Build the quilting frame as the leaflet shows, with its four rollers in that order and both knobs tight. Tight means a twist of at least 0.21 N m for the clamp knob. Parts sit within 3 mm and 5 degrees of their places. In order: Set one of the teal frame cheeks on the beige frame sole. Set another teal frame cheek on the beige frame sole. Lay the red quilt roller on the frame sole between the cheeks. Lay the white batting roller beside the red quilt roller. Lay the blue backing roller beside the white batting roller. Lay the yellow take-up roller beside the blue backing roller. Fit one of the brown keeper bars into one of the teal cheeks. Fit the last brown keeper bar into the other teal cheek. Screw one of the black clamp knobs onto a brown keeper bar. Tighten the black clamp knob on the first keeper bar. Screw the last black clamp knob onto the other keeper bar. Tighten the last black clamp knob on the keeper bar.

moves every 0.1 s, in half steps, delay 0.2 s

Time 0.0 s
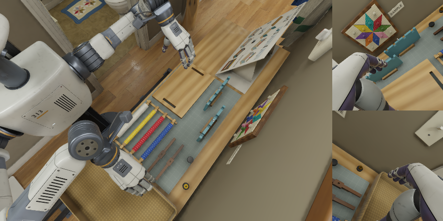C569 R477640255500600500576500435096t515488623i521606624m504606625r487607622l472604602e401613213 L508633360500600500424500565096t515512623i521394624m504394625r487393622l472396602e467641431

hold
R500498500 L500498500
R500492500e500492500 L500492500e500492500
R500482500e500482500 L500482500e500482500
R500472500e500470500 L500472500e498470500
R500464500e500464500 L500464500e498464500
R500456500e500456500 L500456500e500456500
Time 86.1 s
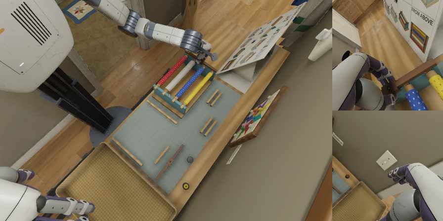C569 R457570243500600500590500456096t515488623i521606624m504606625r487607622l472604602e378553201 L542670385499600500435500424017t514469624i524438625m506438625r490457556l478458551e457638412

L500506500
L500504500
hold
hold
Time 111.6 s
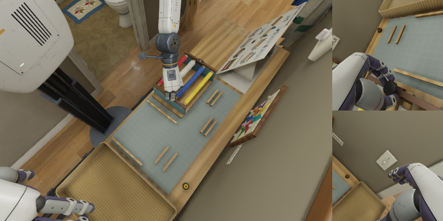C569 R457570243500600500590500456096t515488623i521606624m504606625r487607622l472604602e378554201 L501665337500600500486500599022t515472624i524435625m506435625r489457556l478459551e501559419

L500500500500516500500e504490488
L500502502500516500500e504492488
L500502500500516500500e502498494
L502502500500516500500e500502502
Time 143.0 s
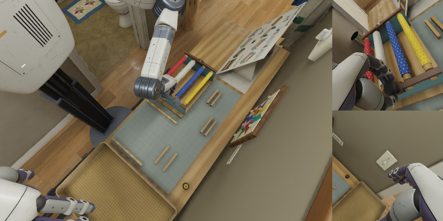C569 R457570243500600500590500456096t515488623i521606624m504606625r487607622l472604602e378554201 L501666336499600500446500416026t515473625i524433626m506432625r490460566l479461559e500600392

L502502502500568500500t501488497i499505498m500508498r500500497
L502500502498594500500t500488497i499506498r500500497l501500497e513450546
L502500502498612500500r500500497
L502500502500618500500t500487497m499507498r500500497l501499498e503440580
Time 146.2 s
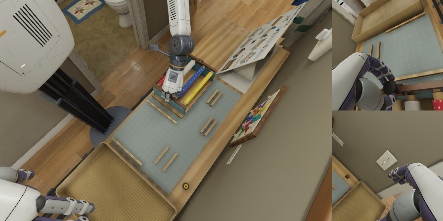C569 R457570244500600500590500456096t515488623i521606624m504606625r487607622l472604602e378554201 L501666337500600500533500595022t514471624i524435625m506435625r490457556l478458551e499569423

L498502498500610502500e525528428
L498502498500618502500
L498502498500622502500e527512398
L498502500500626500500
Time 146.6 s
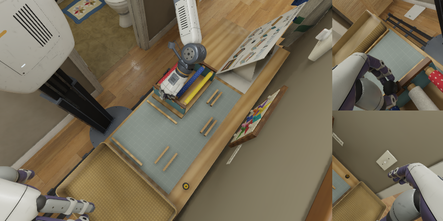C569 R457570243500600500590500456096t515488623i521606624m504606625r487607622l472604602e378554201 L501666337500600500582500557022t514472624i524435625m506435625r490457556l478458551e502575415

L498502500500624500500e516500392
L498502500502624500500
L500500502502622500500e505488410
L500502502502624500500
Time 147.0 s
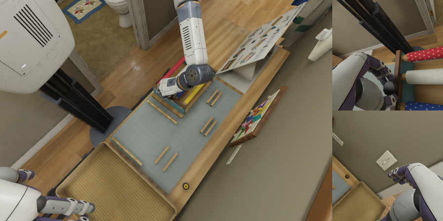C569 R457570243500600500590500456096t515488623i521606624m504606625r487607622l472604602e379554201 L501666336500600499593500464022t514472624i524435625m506435625r490457556l478458551e507576391

L500502502502626500500e499476430
L498500502502622498500
L498500502500602498500
L500500502500576500500e498482474
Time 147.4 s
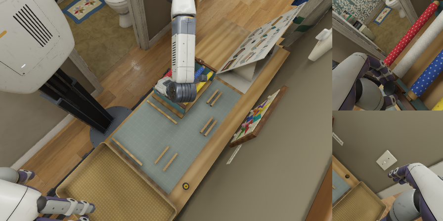C569 R457571243500600500590500456096t515488623i521606624m504606625r487607622l472604602e379555201 L501666336499600500534500406022t514472624i524435625m506435625r490457556l478458551e507573377

L500500502500542500500
hold
L500502502500504498500
hold
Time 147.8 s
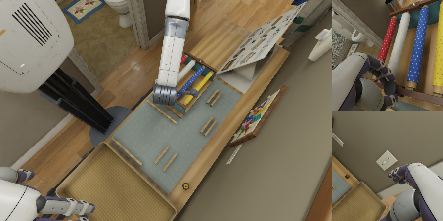C569 R457570243500600500590500456096t515488623i521606624m504606625r487607622l472604602e378554201 L501666337499600500499500400022t514472624i524435625m506435625r490457556l478458551e507570375

hold
L498500500500498500500t500492498i499502499m500505498
L498500500500494500500t500501500i500501500m500501500
L500500500500480500500t500502500i500498500m500498500
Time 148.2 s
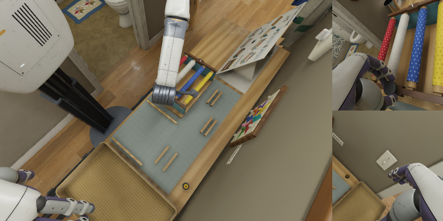C569 R457570243500600500590500456096t515488623i521606624m504606625r487607622l472604602e378554201 L501666337500600500499500400022t514472624i524435625m506435625r490457556l478458551e507570374

L500500502500462500500t500504500i500496500m500496500
L500502502500430500500t500509500i500489500m500489500r500501502l500501501
L502502502500400500500r500503503l501503503e502520532
L502500500500386500500t501505500m500494500r500502506l500502505
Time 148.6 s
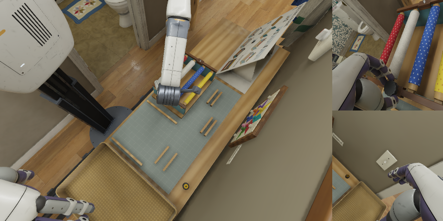C569 R457570243500600500590500456096t515488623i521606624m504606625r487607622l472604602e378554201 L501666337499600500518500402029t514476625i524432625m506432625r490457556l478458551e507571375

L502498498500382498500i499499500r500501504
L500500500500382500500i499500500l500500502e499514572
L500500502500382500500r500500502l501500502
L500500502500382500500e493502588
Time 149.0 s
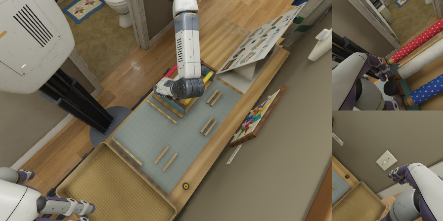C569 R457570243500600500590500456096t515488623i521606624m504606625r487607622l472604602e378554201 L501666336500600501588500453044t515483625i524424625m506424625r490460561l478461556e507576388

L500500502500382500500r500500502
L500500500498382498500r500500502l500500502e481494602
L500500500498382498500r500500502
L500498500498382498500r500500502l500500502e471482596
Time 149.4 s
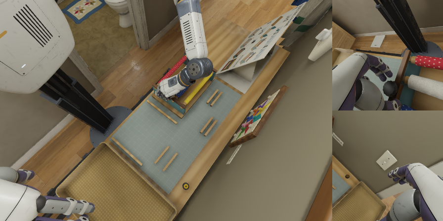C569 R457570243500600500590500456096t515488623i521606624m504606625r487607622l472604602e378555201 L501666337499600501597500523044t515483625i523424625m506424625r490460563l479461557e506577401

L500498500498386500500
L498498500498408500500r500500501
L498500500498434498500e490470526
L500500498500448498500
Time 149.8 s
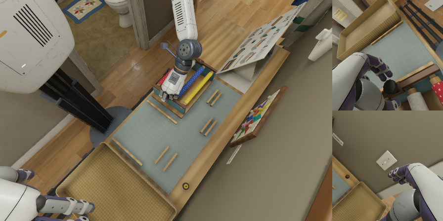C569 R457570244500600500590500456096t515488623i521606624m504606625r487607622l472604602e378554201 L501666337499600501546500589044t515483625i523424625m506424625r490460566l479461560e500573422

L500500498500452498500
L500500498500454498500
L500498500500464498500e513446464
L496498498498474502500e504480488
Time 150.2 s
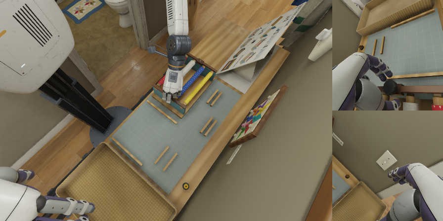C569 R457570243500600500590500456096t515488623i521606624m504606625r487607622l472604602e378554201 L501666337500600501512499599044t515483625i523424625m506424625r490460566l479461560e501563420

L492500498498480504500
L498500502500480502500
L504500504502478498500
L504500504500476498500
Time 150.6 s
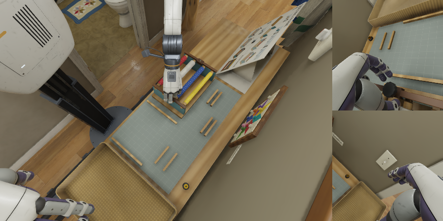C569 R457570243500600500590500456096t515488623i521606624m504606625r487607622l472604602e378554201 L500666336499600500496500600044t515483625i523424625m506424625r490460566l479461560e500565423

L502500500500478500500
L500500498500480500500
L500500498500480500500
L500500500500478500500
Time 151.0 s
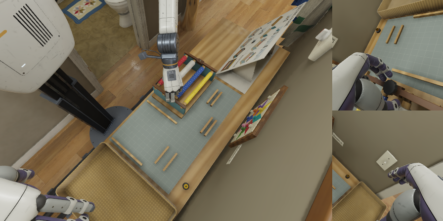C569 R457570243500600500590500456096t515488623i521606624m504606625r487607622l472604602e378554201 L501666337499600501481499598044t515483625i523424625m506424625r490460566l479461560e496573429

L500500502500474500500
L498502502502450500500
L500502502502424498500
L502500498500404498500e492564486
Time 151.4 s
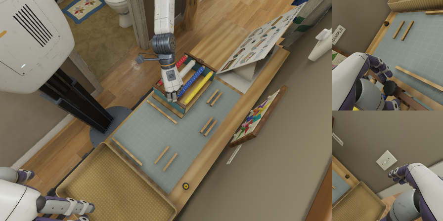C569 R457570243500600500590500456096t515488623i521606624m504606625r487607622l472604602e378554201 L501666337499600501465499594044t515483625i523424625m506424625r490460566l479461560e494577432

L502498496500392498500
L500498496500384498500e515568434
L498500498500382498500
L498500498502382498500e515570402
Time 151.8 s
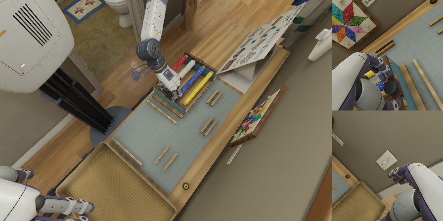C569 R457570244500600500590500456096t515488623i521606624m504606625r487607622l472604602e378554201 L501666337499600500414499551044t515483625i523424625m506424625r490460566l479461560e492589430

L498502500504380500500
L498502500504384500500
L496502498504394500500e507534412
L496502498502404500500e535474411
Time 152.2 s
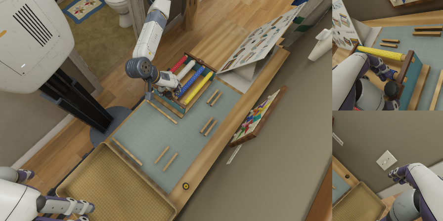C569 R457570243500600500590500456096t515488623i521606624m504606625r487607622l472604602e378554201 L501666337499600499404499471044t515483625i523424625m506424625r490460566l479461560e494604412

L502498498502418500500e543444423
L502498500504436500500e529456448
L500498500502464502500
hold
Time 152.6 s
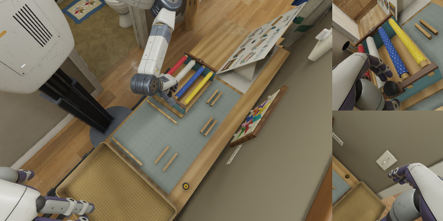C569 R457570243500600500590500456096t515488623i521606624m504606625r487607622l472604602e378554201 L501666337501600500445500417044t515483625i523424625m506424625r490460566l479461560e499601394

hold
hold
Lt500498500m500501500
L498502496t500494500i500504500m500505500
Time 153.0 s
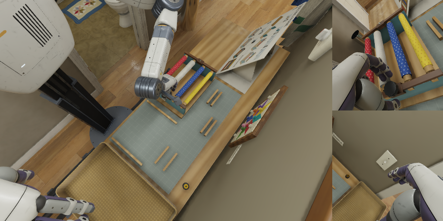C569 R457570244500600500590500456096t515488623i521606624m504606625r487607622l472604602e378554201 L501666337500600500449500414044t515483625i523424625m506424625r490460566l479461560e500601393

L498502494
Lt500495500i500504500m500505500
L498500500t500495500i500504500m500505500
Li500504500m500505500
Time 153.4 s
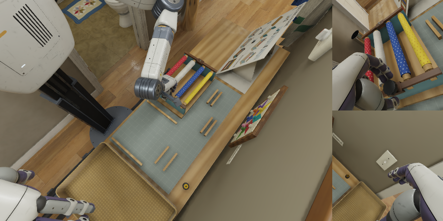C569 R457570243500600500590500456096t515488623i521606624m504606625r487607622l472604602e378554201 L501666336500600500449500414034t515477625i523428625m506429625r490460566l479461560e500601393

Lt500495500i500504500m500505500
L500500500500502500500t500495500i500504501m500505500
L500500500500504500500t499500500i500504501m501500500e504492498
L500500500500510500500t500496499i500501500m500502499
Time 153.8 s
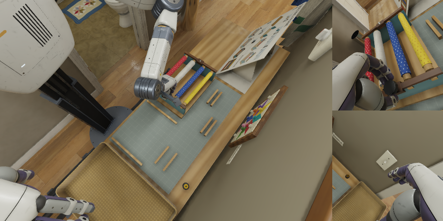C569 R457570243500600500590500456096t515488623i521606624m504606625r487607622l472604602e378554201 L501666336500600500449500414026t515473625i524432625m506434626r490460566l479461560e499601393

L500500500500520500500t500489497i499503498m500505498r500500498l500500498
L502500500500542502500t501483495i499506497m500508497r500500497l501500497
L502500500500566500500t500488496i499505498m500507497
L504500502500582500500t500489497r500500497l501499497e513456538
